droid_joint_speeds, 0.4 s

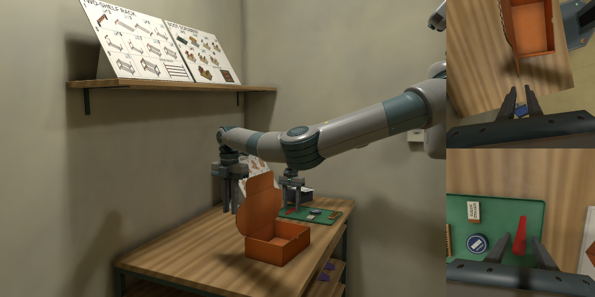R joints 57 34 -71 48 70 -72 -66, 709 -413 849, 0 0 -100, 98 -19 0, 59. L joints 67 31 -67 70 68 -93 -65, 728 273 1030, 0 0 -100, -99 17 0, 24. Torso joints 904. Base. Camera 188 1375 1412, 45 -88 -13, -89 -45 -2

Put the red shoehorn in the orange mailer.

[-0.01, -0.02, 0.01, -0.05, 0.00, 0.02, -0.03, 0.54, 0.00, 0.00, 0.00, 0.00, 0.00, 0.00, 0.00, 0.81, 0.000, 0.000, 0.000, 0.000]
